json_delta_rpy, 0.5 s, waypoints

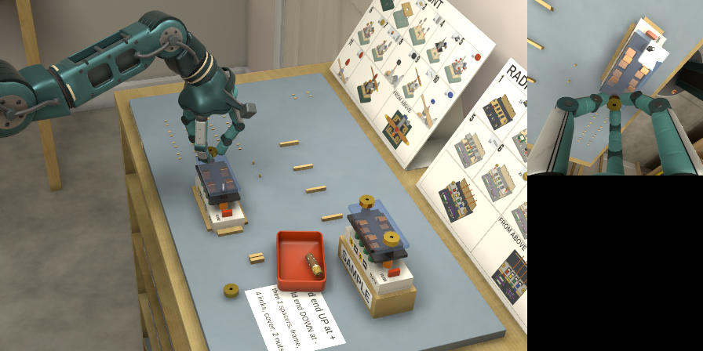R 544 -90 939, 0 0 -100, -90 43 0, 19, tips 0 -19 152, 15 9 151, -15 8 151. Base. Camera -174 -954 1737, 56 57 -61, 72 -69 2

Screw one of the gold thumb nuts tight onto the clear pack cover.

{"arm": {"position": {"x": 0.8, "y": 0.2, "z": 1.0}, "rotation": {"roll": -0.1, "pitch": 0.3, "yaw": -61.5}, "grip": 0.02, "thumb": {"thumb_x": 0.0, "thumb_y": 9.4, "thumb_z": -4.1}, "index": {"index_x": -9.8, "index_y": -6.2, "index_z": -5.1}, "middle": {"middle_x": 9.8, "middle_y": -6.2, "middle_z": -5.2}}}
